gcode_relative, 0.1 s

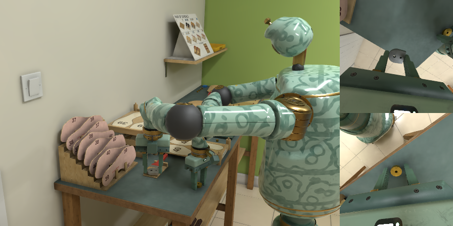R 357 104 13, -1 0 -100, 36 93 0, 40. L 479 242 111, 0 0 -100, -93 -37 0, 39. Base. Camera 18 1200 645, 37 -88 -30, -92 -39 2

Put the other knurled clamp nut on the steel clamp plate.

T1 G91 G1 X-0.2 Y0.1 Z-0.5 A0.0 B0.0 C0.0 S0.6
T2 G91 G1 X0.0 Y0.0 Z0.0 A0.0 B0.0 C0.0 S0.1
